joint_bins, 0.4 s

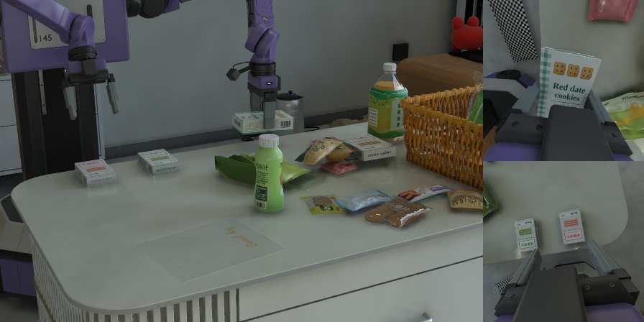R joints 122 13 62 132 -85 -81 146, 370 -9 144, 50 0 -87, 0 -100 0, 94. L joints 153 75 5 112 -64 -76 129, 418 424 74, 0 0 -100, 99 -12 0, 82. Torso joints 424. Camera 2127 -473 637, -85 41 -33, 44 90 -1

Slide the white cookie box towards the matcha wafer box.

128 128 128 128 127 128 128 255 93 92 159 139 136 151 156 220 129
